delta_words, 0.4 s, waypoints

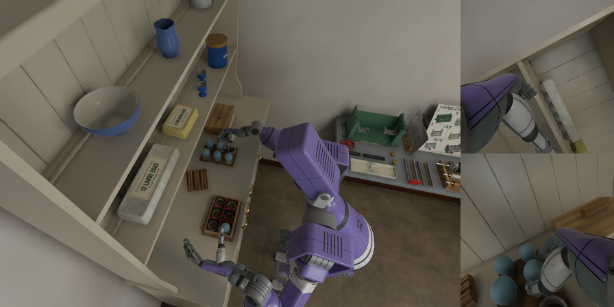R -53 1136 912, -61 61 -50, -63 0 78, 28, tips 15 17 124, 15 75 125, 6 44 74, -10 40 66. L -84 803 267, -32 -11 94, 94 -12 31, 96, tips 15 12 123, 21 -106 124, 4 -106 125, -13 -107 122. Base. Camera 1197, 0 80 60, 100 0 0

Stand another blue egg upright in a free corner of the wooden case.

R left 2 down 3 near 2 tipaway 0 close 19t500506499i500493499m500500499r500500500 L right 0 B500500500
